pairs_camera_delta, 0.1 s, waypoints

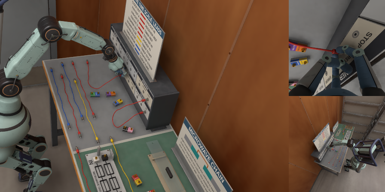R -140 -133 2042, 28 56 78, 89 -46 1, 17, tips 0 28 102, 10 0 142, -11 1 142. Base. Camera 1418, 16 -72 -68

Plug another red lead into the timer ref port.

position x=-1 y=+0 z=-1 rotation rx=+0.1 ry=+0.2 rz=-0.9 grip=-9 thumb thumb_x=+0 thumb_y=+0 thumb_z=-1 index index_x=+0 index_y=+2 index_z=-2 middle middle_x=+1 middle_y=+2 middle_z=-3 | base forward=+0 left=+0 turn_left=+0.0
